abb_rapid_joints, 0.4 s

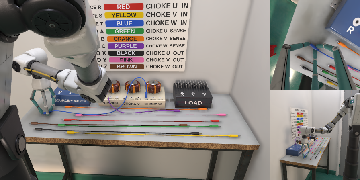R joints 36 8 -59 87 35 -95 161, 523 49 14, 2 6 -100, -22 -97 -7, 20, tips 0 -29 201, 9 5 200, -9 6 200. Torso joints 541. Base. Camera -383 -293 616, 86 -10 -50, -14 -99 -3
MoveAbsJ [35.7,7.9,-59.4,86.7,35.3,-95.2,161.3], vmax, fine, tool0;
g_MoveTo 20.5;
Set_thumb [0.0,-28.7,200.7];
Set_index [9.0,5.4,200.4];
Set_middle [-9.1,5.6,200.4];
Set_torso [541.0];
Set_base [0.0,0.0,0.0];

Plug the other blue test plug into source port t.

MoveAbsJ [35.2,8.4,-59.0,87.2,35.5,-94.4,161.0], vmax, fine, tool0;
g_MoveTo 17.0;
Set_thumb [0.0,-27.8,200.8];
Set_index [6.9,6.1,196.5];
Set_middle [-6.2,5.5,197.4];
Set_base [0.0,0.2,0.0];
